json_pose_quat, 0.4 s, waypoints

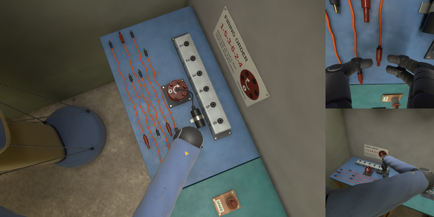R 742 -535 47, 4 -19 -98, 99 -13 7, 32, tips 0 -28 159, 15 27 160, -15 27 160. Base. Camera 651 -466 1121, 9 15 -98, 88 -48 0
{"arm": {"position": [0.742, -0.535, 0.047], "rotation": [0.088, 0.751, 0.653, -0.048], "gripper": 0.032, "thumb": [0.000, -0.028, 0.159], "index": [0.015, 0.027, 0.160], "middle": [-0.015, 0.027, 0.160]}, "base": [0.000, 0.000, 0.000]}

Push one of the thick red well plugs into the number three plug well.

{"arm": {"position": [0.743, -0.524, 0.023]}, "base": [0.000, 0.001, 0.001]}
